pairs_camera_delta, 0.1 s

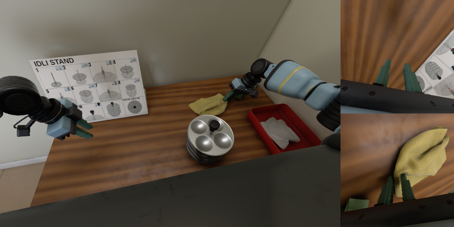R 304 -76 714, -42 55 72, -89 -10 -45, 17. L -291 63 474, 24 50 83, -35 -76 55, 29. Base. Camera 561, 0 -60 -80

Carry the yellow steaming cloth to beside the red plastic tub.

R: position x=+1 y=-1 z=-1 grip=+11 | base forward=+0 left=+0 turn_left=+0.0
